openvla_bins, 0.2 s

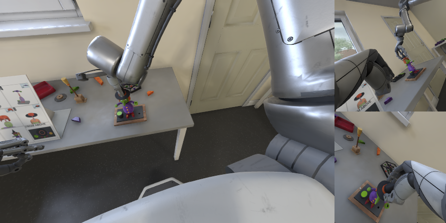R -206 -94 533, 0 60 80, -35 -75 56, 38, tips 14 23 134, 26 77 135, 7 77 136, -11 44 71. L -442 126 416, 45 -14 89, -30 91 29, 0, tips 23 -48 87, 19 -52 134, 7 -47 80, -11 -44 71. Base. Camera 551, 0 -60 -80

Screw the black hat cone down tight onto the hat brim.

128 128 128 128 128 128 71 129 131 128 128 124 129 128 124 128 128 128 128 128 128 128 128 128 128 0 128 128 128 128 128 128 128 128 128 128 128 128 128 128 128
